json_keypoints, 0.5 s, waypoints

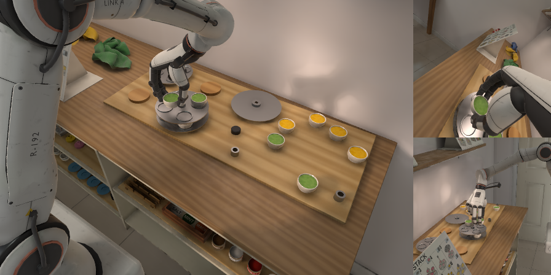R 594 135 978, 0 -1 -100, 2 100 -1, 46, tips 22 32 176, 34 99 178, 9 99 178, -15 60 80, -31 60 72. Base. Camera 55 -348 1514, 60 39 -70, 55 -83 1
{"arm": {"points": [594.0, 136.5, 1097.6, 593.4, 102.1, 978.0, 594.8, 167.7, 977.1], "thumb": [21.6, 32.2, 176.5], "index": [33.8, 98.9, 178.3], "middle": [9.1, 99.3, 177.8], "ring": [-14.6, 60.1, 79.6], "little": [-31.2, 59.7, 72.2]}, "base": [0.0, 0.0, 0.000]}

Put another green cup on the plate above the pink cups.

{"arm": {"points": [603.1, 176.9, 1088.9, 604.2, 151.4, 968.9, 603.8, 202.5, 968.9], "thumb": [22.6, 46.6, 173.7], "index": [32.6, 90.5, 176.0], "middle": [9.0, 91.9, 175.8], "ring": [-14.9, 60.5, 79.2], "little": [-30.5, 59.6, 72.1]}, "base": [0.0, 0.1, 0.000]}
